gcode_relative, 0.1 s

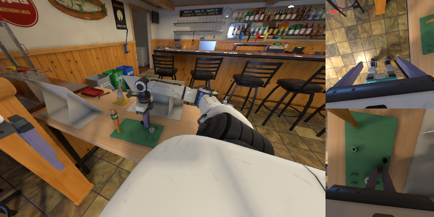R 401 -503 930, -1 0 -100, 12 -99 0, 19. L 372 -32 1156, 0 0 -100, 0 -100 0, 128. Base. Head -66 34. Camera 106 -81 1393, 34 -75 -57, -91 -41 0

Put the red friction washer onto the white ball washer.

T1 G91 G1 X0.0 Y0.0 Z4.0 A0.0 B0.0 C0.0 S14.0
